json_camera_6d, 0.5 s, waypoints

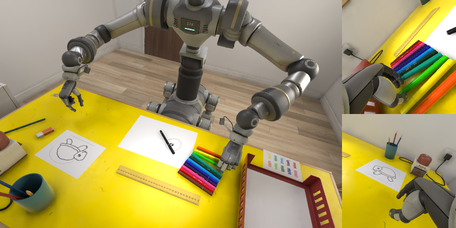R -414 -32 754, 23 79 56, -44 60 -67, 15, tips 13 20 104, 13 60 106, 5 36 62, -8 34 56, -18 33 50. L 195 198 659, -9 73 67, 49 -56 67, 17, tips 13 -26 103, 20 -56 105, 5 -55 104, -8 -33 54, -18 -33 49. Camera 1330, 9 -74 -67
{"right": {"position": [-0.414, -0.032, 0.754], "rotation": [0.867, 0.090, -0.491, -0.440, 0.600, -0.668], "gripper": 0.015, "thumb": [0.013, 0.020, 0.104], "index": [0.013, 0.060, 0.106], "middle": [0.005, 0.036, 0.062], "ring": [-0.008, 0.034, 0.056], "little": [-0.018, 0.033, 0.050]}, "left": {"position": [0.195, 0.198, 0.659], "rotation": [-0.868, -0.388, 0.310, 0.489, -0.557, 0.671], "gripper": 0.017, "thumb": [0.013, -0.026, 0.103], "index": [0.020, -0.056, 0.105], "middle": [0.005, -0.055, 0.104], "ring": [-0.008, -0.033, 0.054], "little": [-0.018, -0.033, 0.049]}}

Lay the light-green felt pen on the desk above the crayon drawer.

{"right": {"position": [-0.413, -0.032, 0.754], "rotation": [0.866, 0.090, -0.491, -0.440, 0.601, -0.667], "gripper": 0.015, "thumb": [0.013, 0.020, 0.104], "index": [0.013, 0.060, 0.106], "middle": [0.005, 0.036, 0.062], "ring": [-0.008, 0.034, 0.056], "little": [-0.018, 0.033, 0.050]}, "left": {"position": [0.196, 0.199, 0.662], "rotation": [-0.868, -0.389, 0.310, 0.489, -0.557, 0.671], "gripper": 0.016, "thumb": [0.013, -0.023, 0.105], "index": [0.020, -0.056, 0.106], "middle": [0.005, -0.056, 0.105], "ring": [-0.008, -0.034, 0.056], "little": [-0.018, -0.033, 0.050]}}
